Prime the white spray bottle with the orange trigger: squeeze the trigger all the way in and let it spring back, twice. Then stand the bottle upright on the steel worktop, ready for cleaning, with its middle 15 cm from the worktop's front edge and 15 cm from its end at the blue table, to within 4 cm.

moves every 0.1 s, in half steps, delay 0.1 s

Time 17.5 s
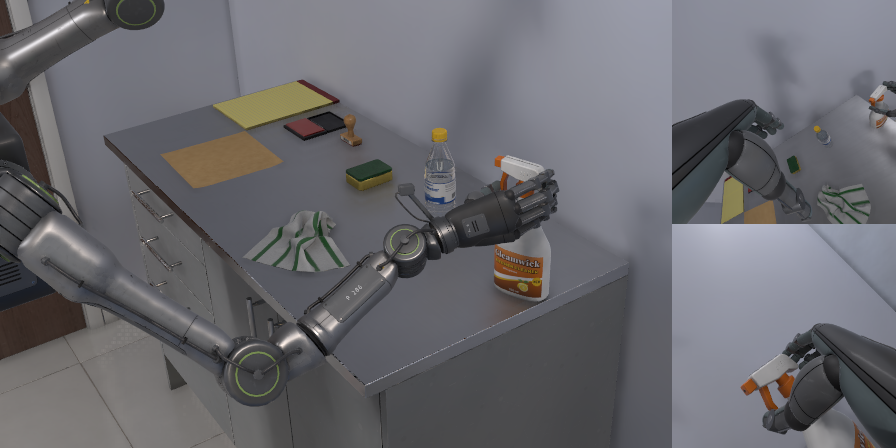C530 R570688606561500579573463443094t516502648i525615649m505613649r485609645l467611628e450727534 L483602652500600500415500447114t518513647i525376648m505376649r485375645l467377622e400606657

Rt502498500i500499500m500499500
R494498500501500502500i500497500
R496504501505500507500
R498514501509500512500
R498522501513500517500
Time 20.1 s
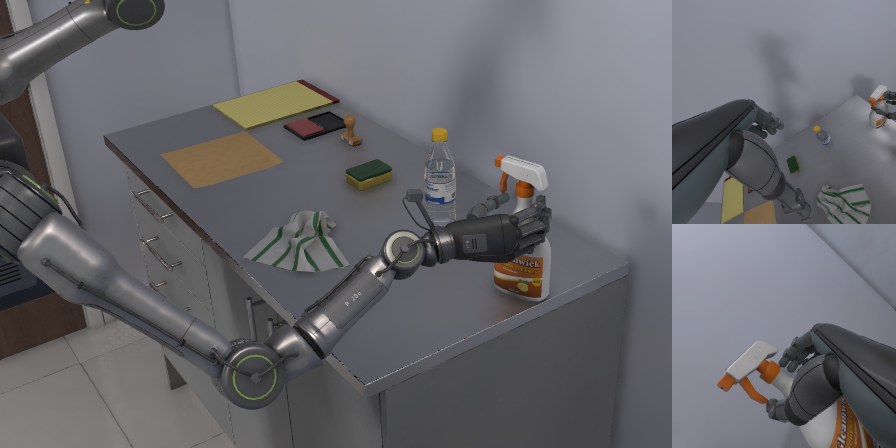C530 R570697605561500579579488439051t518521648i525589649m505590649r485590645l467589630e449729535 L483602652500600500415500447114t518513647i525376648m505376649r485375645l467377622e400606657

Rt500510500i500489500m500489500r500489500l500489500
Rt500510500i500489500m500489500r500500499l500501500
Rt500511500i500495500m500494500r500503500l500505500
Rt500499500i500501500m500494500
Rt500508497i500494498m500497498r500499500l500499500
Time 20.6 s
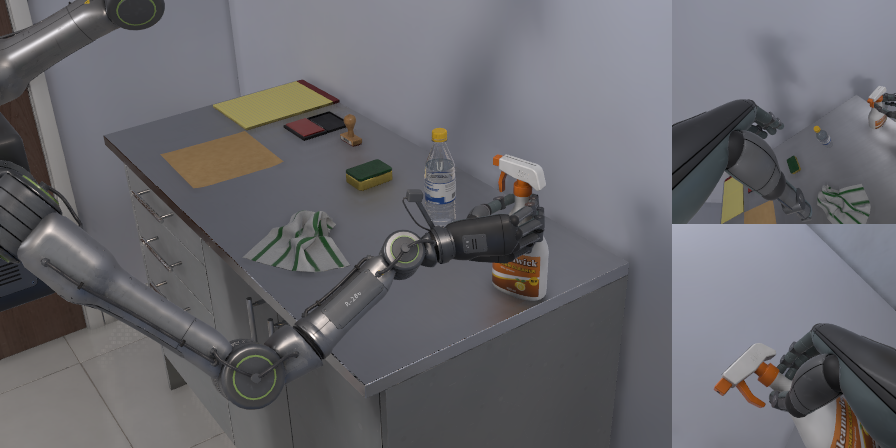C530 R570697605561500579579488439026t518532649i525576650m504575650r485582645l468582630e449729535 L483602652500600500415500447114t518513647i525376648m505376649r485375645l467377622e400606657

Rt501519494i499487496m501494497r500497499l500499500
Rt502531490i499483495m501492496r500496499l500498500
Rt502532489i499482494r500496499l500498500
Rt502528491i500484495
Rt501522493i500487496m500493497r500498500
